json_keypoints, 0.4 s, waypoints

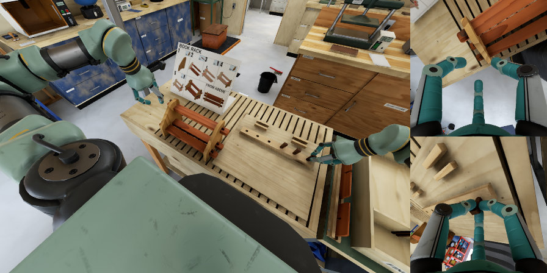R 590 -191 64, 0 41 -91, -86 -47 -21, 8, tips 0 -14 146, 8 5 145, -11 8 146. L 358 489 231, 27 0 -96, 1 -100 0, 50, tips 0 33 147, 29 -16 147, -28 -16 147. Base. Camera 86 43 611, 48 33 -81, 57 -82 0
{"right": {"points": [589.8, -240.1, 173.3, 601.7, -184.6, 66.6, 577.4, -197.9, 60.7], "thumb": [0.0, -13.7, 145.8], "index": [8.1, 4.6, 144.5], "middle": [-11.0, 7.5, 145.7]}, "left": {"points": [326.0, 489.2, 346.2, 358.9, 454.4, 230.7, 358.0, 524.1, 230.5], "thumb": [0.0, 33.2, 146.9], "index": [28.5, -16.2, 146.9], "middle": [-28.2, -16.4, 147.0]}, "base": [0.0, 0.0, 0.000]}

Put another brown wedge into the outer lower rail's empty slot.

{"right": {"points": [590.5, -239.9, 214.0, 598.9, -186.3, 106.4, 581.7, -195.7, 102.3], "thumb": [0.0, -10.6, 145.4], "index": [6.9, 3.9, 144.0], "middle": [-7.9, 5.1, 145.1]}, "left": {"points": [325.8, 489.3, 346.2, 358.7, 454.6, 230.8, 357.8, 524.1, 230.6], "thumb": [0.0, 33.3, 146.9], "index": [28.7, -16.3, 146.8], "middle": [-28.2, -16.5, 147.0]}, "base": [0.1, 0.1, 0.000]}
